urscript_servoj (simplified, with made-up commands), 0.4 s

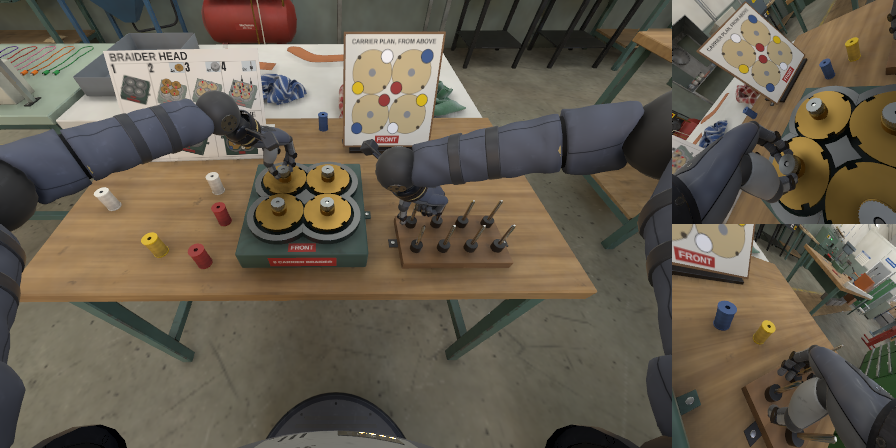R joints 100 27 -120 101 66 -89 136, 548 -182 70, 0 0 -100, 53 -85 0, 44, tips 15 17 124, 24 76 126, 7 77 125, -10 41 66, -22 40 59. L joints 86 37 -93 81 80 -47 12, 657 134 111, 1 0 -100, -81 59 -1, 20, tips 16 -28 124, 25 -65 126, 6 -63 125, -10 -43 57, -22 -41 52. Torso joints 682. Base. Head 0 52. Camera 126 0 567, 62 0 -78, 0 -100 0
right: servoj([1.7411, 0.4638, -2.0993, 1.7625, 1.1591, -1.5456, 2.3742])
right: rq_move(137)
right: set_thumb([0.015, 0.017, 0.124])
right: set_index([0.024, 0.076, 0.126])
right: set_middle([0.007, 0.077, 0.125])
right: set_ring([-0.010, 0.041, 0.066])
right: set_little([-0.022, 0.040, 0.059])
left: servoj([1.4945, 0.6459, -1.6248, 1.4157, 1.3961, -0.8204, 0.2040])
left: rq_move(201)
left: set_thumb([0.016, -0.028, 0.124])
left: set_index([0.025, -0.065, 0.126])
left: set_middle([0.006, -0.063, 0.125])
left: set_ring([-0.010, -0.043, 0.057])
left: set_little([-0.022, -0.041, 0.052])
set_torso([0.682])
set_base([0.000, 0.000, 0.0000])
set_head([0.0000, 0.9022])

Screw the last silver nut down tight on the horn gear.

right: servoj([1.7414, 0.4645, -2.0993, 1.7638, 1.1589, -1.5456, 2.3748])
right: set_thumb([0.014, 0.017, 0.125])
right: set_little([-0.022, 0.040, 0.060])
left: servoj([1.3987, 0.5361, -1.4281, 1.0758, 1.8788, -1.0783, -0.8347])
left: rq_move(242)
left: set_thumb([0.015, -0.049, 0.117])
left: set_index([0.021, -0.049, 0.121])
left: set_middle([0.006, -0.054, 0.121])
set_base([0.000, 0.000, -0.0002])
